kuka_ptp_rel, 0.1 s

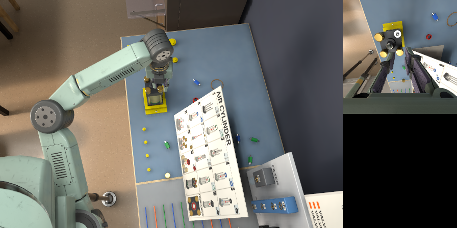R joints -103 112 78 82 69 104 -66, 506 458 1027, 0 -1 -100, 99 -14 0, 25. Torso joints 617. Base. Camera 466 32 1938, 7 32 -95, 99 -14 2

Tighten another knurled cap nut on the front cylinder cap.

PTP_REL {A1 -0.05, A2 -0.22, A3 0.39, A4 0.24, A5 0.06, A6 -0.43, A7 -13.10}
SET_torso({t1 -1.7})
